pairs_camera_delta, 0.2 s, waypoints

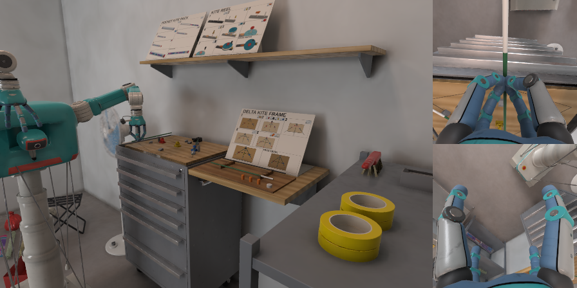R -685 -59 930, 0 97 24, 59 -19 79, 126, tips 0 -73 123, 72 0 123, 0 72 123, -72 0 123. L -418 -28 1459, 0 97 24, -99 3 -14, 0, tips 0 7 120, 6 0 121, 0 -7 121, -7 0 121. Base. Camera 431, 0 -97 -24

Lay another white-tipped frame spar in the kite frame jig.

R: position x=+0 y=+0 z=+0 rotation rx=+0.0 ry=+0.0 rz=-0.1 | L: position x=-8 y=+1 z=+7 rotation rx=+0.0 ry=+3.4 rz=+0.9 grip=-1 thumb thumb_x=-1 thumb_y=-23 thumb_z=-19 index index_x=-35 index_y=+0 index_z=-34 middle middle_x=-1 middle_y=+35 middle_z=-38 ring ring_x=+36 ring_y=+0 ring_z=-36 | base forward=+0 left=+0 turn_left=+0.0
